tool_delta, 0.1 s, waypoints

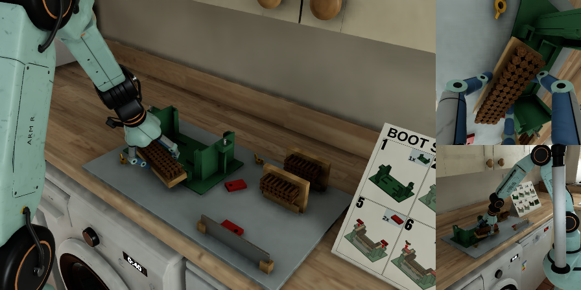R -147 580 866, 26 91 34, 74 -41 53, 70, tips 0 -39 148, 38 25 147, -38 25 147. Base. Camera 658, 1 53 85, 100 -2 0

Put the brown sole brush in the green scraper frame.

R523530477498513511485t500524493i492483497m508483497 B500500500
